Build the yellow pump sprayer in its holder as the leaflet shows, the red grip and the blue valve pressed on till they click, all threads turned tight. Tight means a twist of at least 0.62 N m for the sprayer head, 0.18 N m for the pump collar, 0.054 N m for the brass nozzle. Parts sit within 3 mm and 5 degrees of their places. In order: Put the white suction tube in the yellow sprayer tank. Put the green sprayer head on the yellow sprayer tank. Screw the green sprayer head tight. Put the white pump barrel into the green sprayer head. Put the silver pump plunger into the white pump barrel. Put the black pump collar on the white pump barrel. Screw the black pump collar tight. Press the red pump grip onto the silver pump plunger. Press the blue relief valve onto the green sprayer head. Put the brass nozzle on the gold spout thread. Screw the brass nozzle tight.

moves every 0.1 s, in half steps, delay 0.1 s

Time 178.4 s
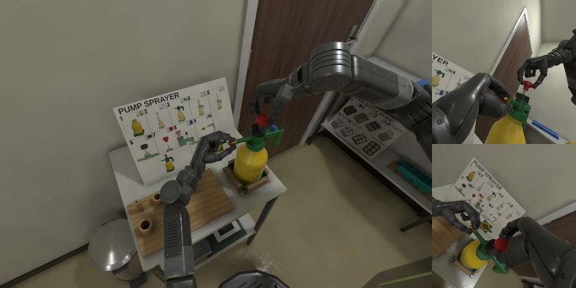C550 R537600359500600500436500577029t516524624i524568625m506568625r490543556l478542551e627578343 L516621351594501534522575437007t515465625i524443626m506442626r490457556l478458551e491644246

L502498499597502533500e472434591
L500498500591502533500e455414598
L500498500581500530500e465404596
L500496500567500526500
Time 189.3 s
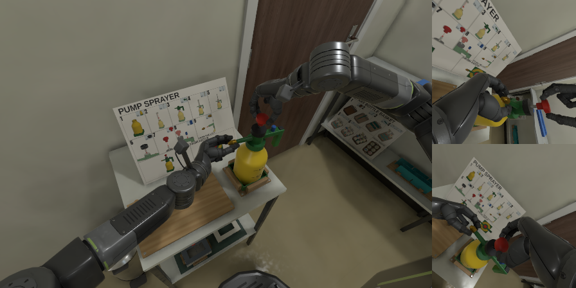C550 R537600359500600500436500577029t514524624i524568625m506568625r490543556l478542551e628577343 L516621351591502541537451421023t514472624i523434626m507434626r490460566l479461559e439585251

L498498501424506468500
L498498501412506464500
L498498501402506459500
Rt502513497 L500498500400506460500
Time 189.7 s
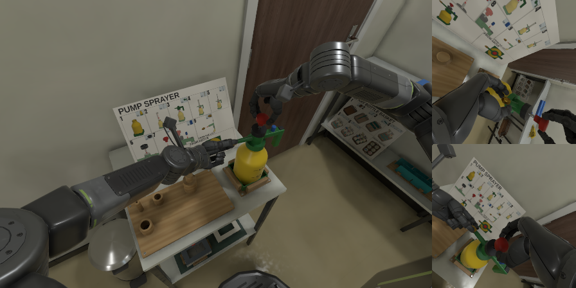C550 R537600359500600500436500577029t514524624i524568625m506568625r490543556l478542551e628577343 L516621351593500537515408463023t514472624i523434626m507434626r490460566l479461559e445563260

L502498499398506461500
L502496499398504461500
L503498497408504465500
L503500497428502473500
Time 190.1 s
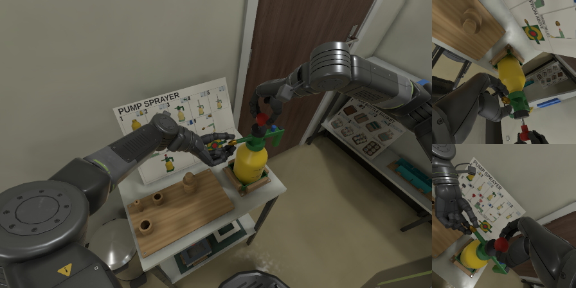C550 R537600359500600500436500577029t515524624i524568625m506568625r490543556l478542551e628577343 L515621352594500535491404526023t514472624i523434626m507434626r490460566l479461559e451566267

L503500497451502482500
L503498497477500489500
L502498495494500496500
hold
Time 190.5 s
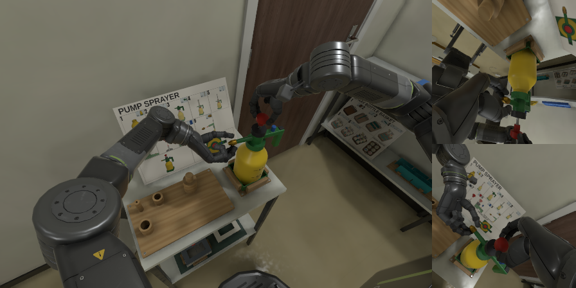C550 R537600359500600500436500577029t515524624i524568625m506568625r490543556l478542551e628577343 L516621351594500534481417553023t514472624i523434626m507434626r490460566l479461559e457574273

hold
L499498498t501498500i500504500m500503500
Lt501495500i500506500m500506500
Li500507499
Lt500496500i500507499m500506499
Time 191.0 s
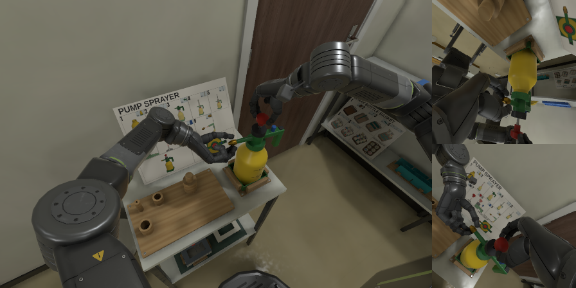C550 R537600359500600500436500577029t515524624i524568625m506568625r490543556l478542551e628577343 L516621351594500534481417553016t515469624i523438626m507438626r490460566l479461559e457575273

Lt500496500i500505500m500505500
Lt500499500i500499500m500502500
Lt501486495i499506497m499506496r500500499l500500499
Lt503472487i497513494m499513492r500500497l500500497
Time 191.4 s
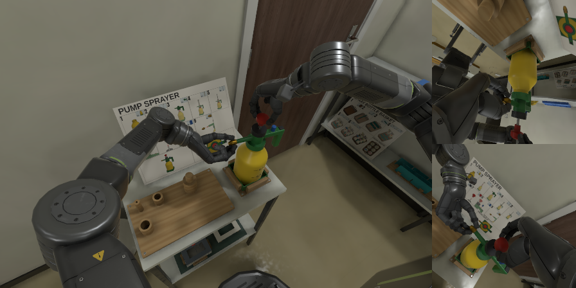C550 R537600359500600500436500577029t515524624i524568625m506568625r490543556l478542551e628577343 L516621351594500534481417553009t515466624i524442625m506442625r490460566l479461559e457575273

L501498497503500501500t503473488
L501498497519500506500t502477490m499512494r500500497l501500497e484508487
L501498497539500513500t502475489i498513495m499513494r500500497e465520468
L499500496566500523500l501499498e448532446
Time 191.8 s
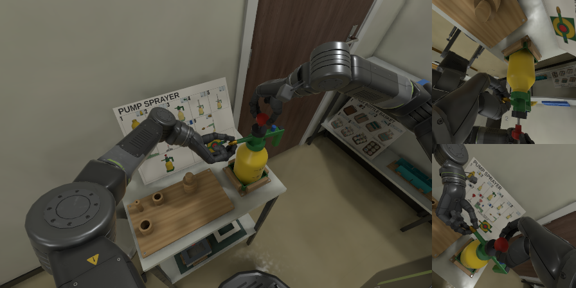C550 R537600359500600500436500577029t515524624i524568625m506568625r490543556l478542551e628577343 L516621351594500534483412545007t516464623i523443625m506442624r490460562l479461556e455575272

L499500496588500532500t503473488m500514494r500500497l500500498e442538434
L499498498600500536500t503470486i498513495m500514493l500500498
L499498498603498537500t503469485i497514494m499515492r500499497l500500498
L499498498603498537500t503471486i497512495m499514493l500499498
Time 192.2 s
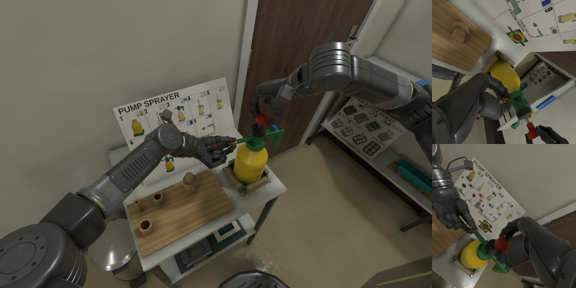C550 R537600358500600500436500577029t515524624i524568625m506568625r490543556l478542551e628578343 L516621351594500534506402484006t516465624i524445624m507442625r490460559l479460553e445581260

L499500498600500536500t502473487i498511495m499513493r500499498
L499500496595500533500t502474488r500499498l500499499
L501500497590500531500t502475489i498510495m499512494l500499499
L503500497577500525500t502476490i497509496r499499499e512592468
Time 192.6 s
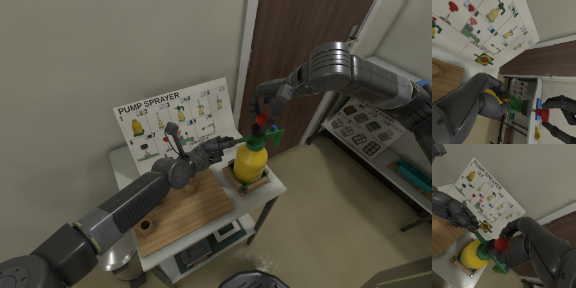C550 R537600359500600500436500577029t515524624i524568625m506568625r490543556l478542551e627578343 L516621351594500533527440425006t516464623i524445624m505442625r490458556l478459551e440587251

L503500497559500521500r499498499e527630456
L501500497547498517500t502475489i498511496m500513494e550650452
L499502498543498514500e571650455
L502500499545500513500t501474488i498512495m501513493
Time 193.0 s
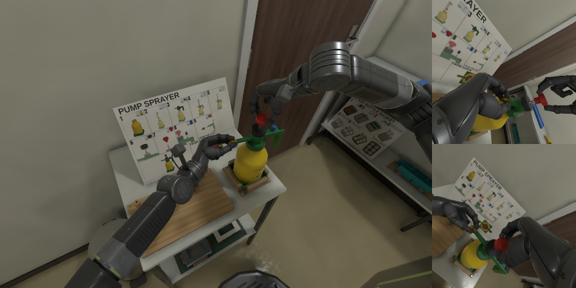C550 R537600358500600500436500577029t515524624i524568625m506568625r490543556l478542551e628578343 L516620351594501533533481408006t516464623i524444624m505442625r490457556l478458551e445610243

L502500499549500516500
L500500500554500519500t501475489
L499500498558500519500
L499498498563500520500
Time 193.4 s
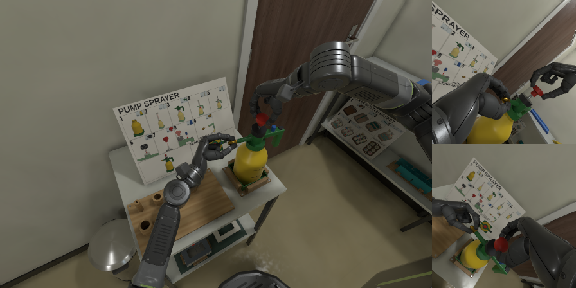C550 R537600359500600500436500577029t515524624i524568625m506568625r490543556l478542551e628578343 L516621351594501533532519407006t516464623i525444624m507442625r490457556l478458551e466636237

L499498498572500523500t500476490i497511496m499513494
L499498498582500525500
L499498498589500529500e560484570
L502496499598500534500t496479491i496513495m499511494e508456585
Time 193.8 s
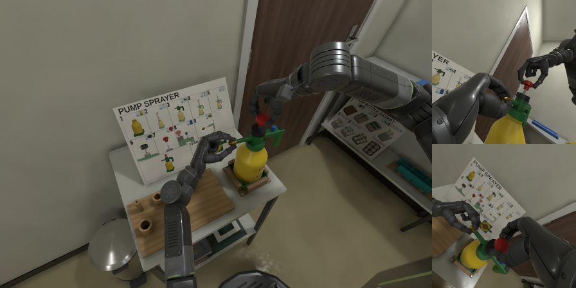C550 R537600359500600500436500577029t515524624i524568625m506568625r490543556l478542551e627578343 L516622351594501534524567430006t520463623i525442625m507443625r490457556l478458551e489645243

L501496497598500534500t494480492i496513495m499509495e474436591
L501496497595500533500t493481492m499507496e463416597
L499496498584500531500t491482492i497514494e467404597
L499496498568502524500t489483493
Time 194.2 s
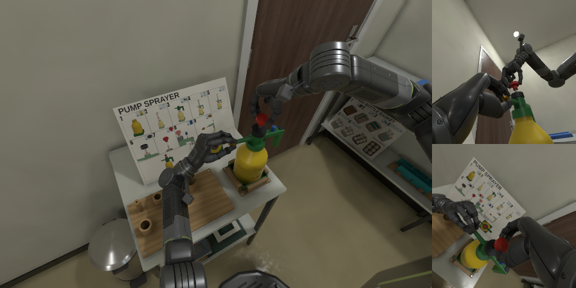C550 R537600359500600500436500577029t515524624i524568625m506568625r490543556l478542551e628577343 L516622352594500535502600496003t523461623i524441626m505447623r490457556l478458551e486628265

L499494496547502517500t488482492i497516493
Rt500512497 Lt487481491i496518492
L498494494506500504500
Lt485482491i496517493
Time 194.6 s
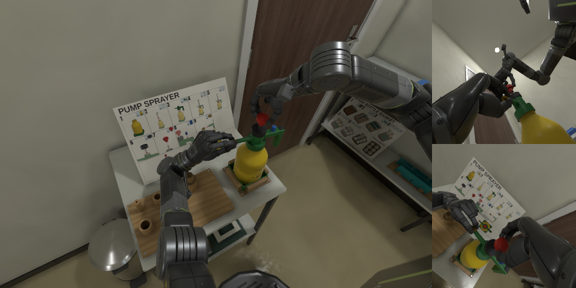C550 R537600359500600500436500577029t515524624i524568625m506568625r490543556l478542551e628577343 L516621352594499534495599516000t524460622i525441625m505448623r490457556l478458551e486618274

hold
Lt483483491
Rt500508499i499495499m500496499 Lt494490496i497510496m500501499
Rt500501500i500499500m500499500 Lt498498500i499502500m500501500
Rt500499500i500501500m500501500 Lt500501500i500499500m500499500
Rt500499500i500502500m500502500 Lt499501500i500499500m500498500
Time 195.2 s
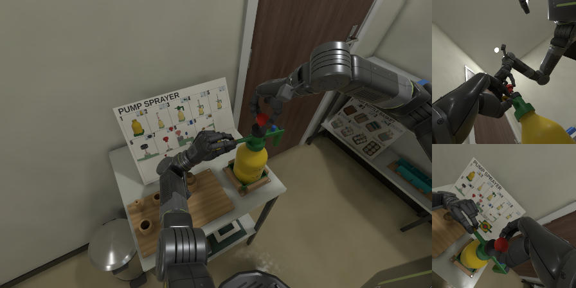C550 R537600359500600500436500577031t515523624i524568625m506568625r490543556l478542551e627577343 L516621352594500534494599516002t525461623i525440626m505449623r490457556l478458551e486618274

Rt500498500i500502500m500502500 Lt498501499i500498499m500496500
Rt500497500i500502500m500502500 Lt498502500i500498500m500496501
Rt500493500i500508500m500508500r500499502l500499502 Lt495508501i500493500m500488502r500502502l500501502
Ri500509500m500509500r500497504l500499503 Lt491511502i499494500m501485502r500501504l500501503
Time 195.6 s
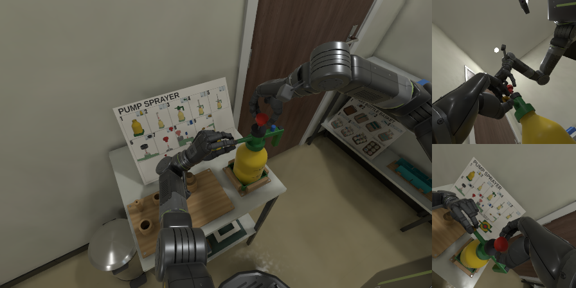C550 R537600359500600500436500577035t515521624i524571626m506571626r490543556l478542551e628577343 L516621352594500534494599516007t526464622i525438625m505446623r490457556l478458551e486618274

Ri500506500r500498506l501498506 Lt490511502r500502507l501503504
Rt500498500l501499503 Lt494504501i499499500m501496501l501501505
Lr500500504
Rr500500502l500500502 Lr500500502l500500503
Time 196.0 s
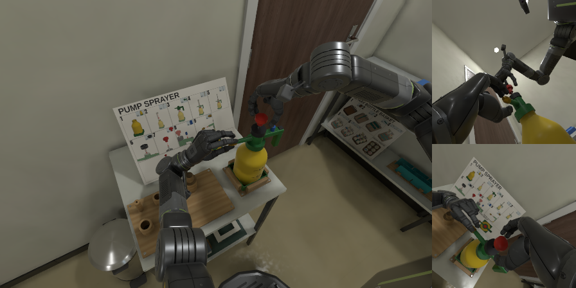C550 R537600359500600500436500577049t515515624i524579626m506579626r490541562l479540556e628577343 L516621352594500534494599516028t515475625i524432625m506432625r490459563l478461556e486618274

R499490496r500500502 L493498494r500500502e489496500
R499474496r500500502 L481498488l500500502e480498497
R502458499r500500502l500500501 L465496485r500500501l501500501e476498494
R511450502500498500500l500500501 L457494482r500501501e480500492
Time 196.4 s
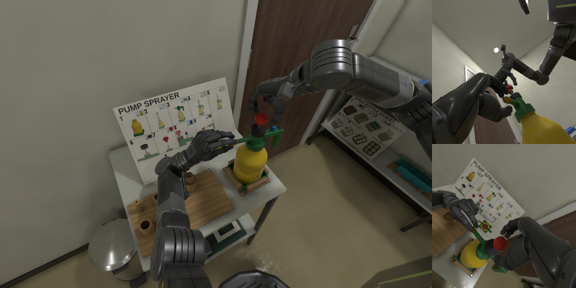C550 R537597359500600500436500577050t515514624i524579626m506579626r490541564l478540558e627575343 L513621351594500534494599516027t515474624i524432625m506432625r490459565l478461559e483618273

R530456512500494500500 L452490479e479504489
R558474525500488500500r500500501 L449482476e474510482
R580492537500482500500l501499501 L442470475e466512476
R590500542500480500500 L432460472e459508475
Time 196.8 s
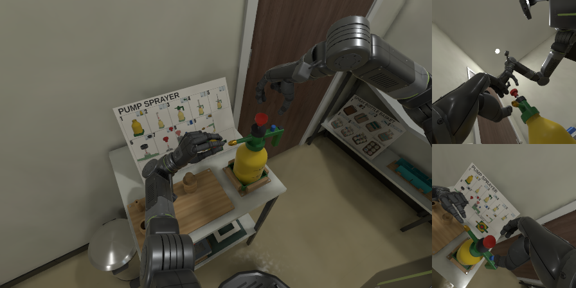C550 R546590363500600500432500573050t515514624i524579626m506579626r490540566l478540559e637574340 L503619347594500534494599516027t515474624i524432625m506432625r490460566l479461559e477620268

R589502540500480500500 L435458473e461502480
R585502539500480500500 L449466478
R577500536500482500500 L465478485
R558500525500488500500
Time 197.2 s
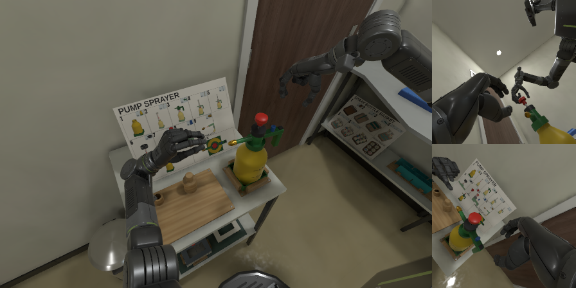C550 R564591372500600500422500562050t515514624i524579626m506579626r490540566l479539560e652575333 L491612342594500534494599516027t515474624i524432625m506432625r490460566l479461559e471620264

R535498515500492500500
R515498505
L499496496
hold
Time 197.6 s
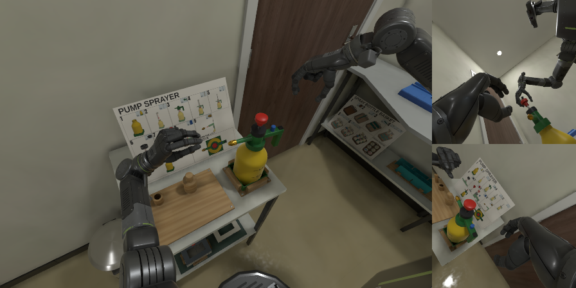C550 R571591375500600500419500558050t515514624i524579626m506579626r490540566l479539560e654576331 L490611342594500534494599516027t515474624i524432625m506432625r490460566l479461559e470620264

hold
hold
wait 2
R496498495
hold
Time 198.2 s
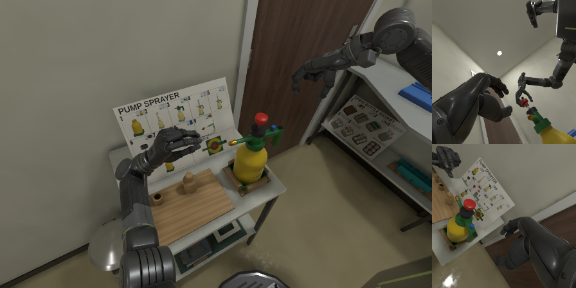C550 R571591375500600500419500558050t515514624i524579626m506579626r490540566l479539560e654576331 L490611342594500534494599516027t515474624i524432625m506432625r490460566l479461559e470620264

hold
hold
hold
hold
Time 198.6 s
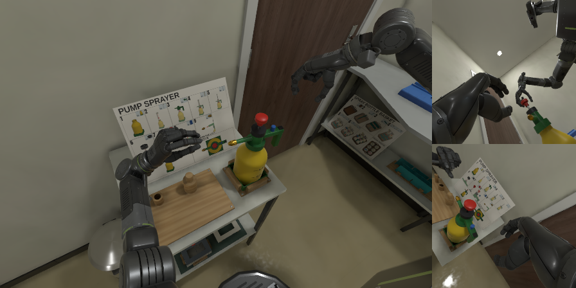C550 R570591375500600500419500558050t515514624i524579626m506579626r490540566l479539560e654576331 L490611342594500534494599516027t515474624i524432625m506432625r490460566l479461559e470620264

hold
hold
hold
hold
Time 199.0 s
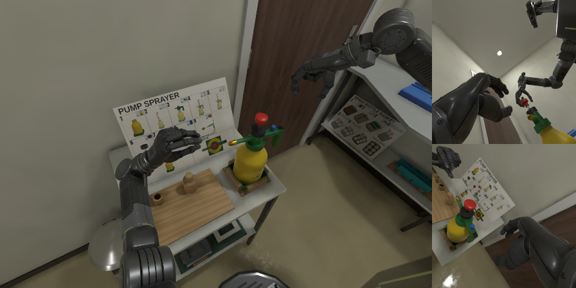C550 R570591375500600500419500558050t515514624i524579626m506579626r490540566l479539560e654576331 L490611342594500534494599516027t515474624i524432625m506432625r490460566l479461559e470620264

hold
hold
hold
hold
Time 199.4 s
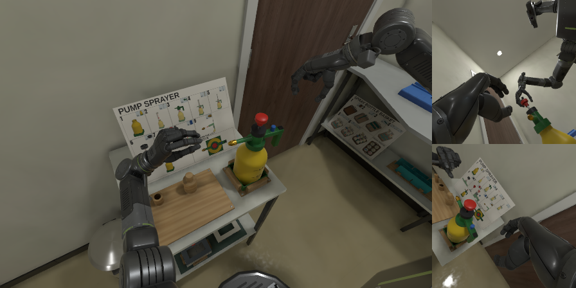C550 R570591375500600500419500558050t515514624i524579626m506579626r490540566l479539560e654576331 L490611342594500534494599516027t515474624i524432625m506432625r490460566l479461559e470620264

done
